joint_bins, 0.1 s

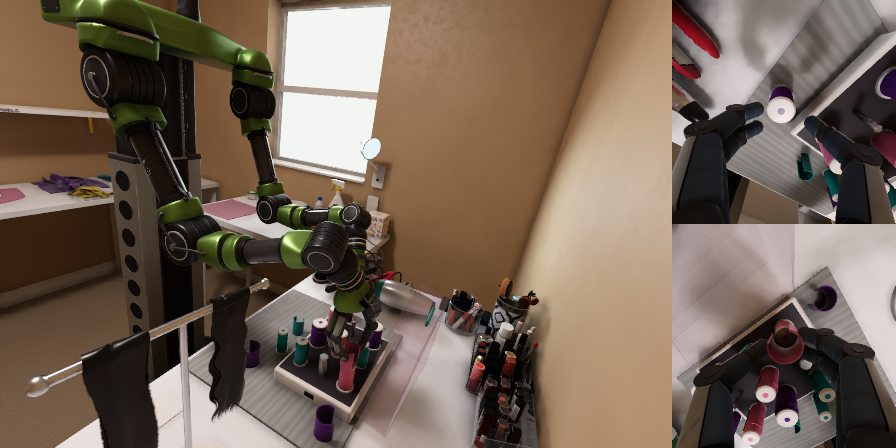R joints 0 25 84 -155 78 -57, 683 -193 147, 15 -14 -98, -58 -82 3, 29, tips 0 -24 145, 12 23 147, -12 23 146. L joints -11 15 91 30 -79 132, 584 68 103, 0 0 -100, 50 -87 0, 45, tips 0 32 145, 12 -30 146, -12 -31 147. Torso joints 616. Base. Camera 811 -703 593, -34 88 -32, 91 40 12

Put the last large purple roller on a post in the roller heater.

128 127 123 129 123 125 30 128 128 128 128 128 128 128 128 128 128 127 126 128 130 127 90 128 128 128 128 128 128 128 128 128 128 128 128 128
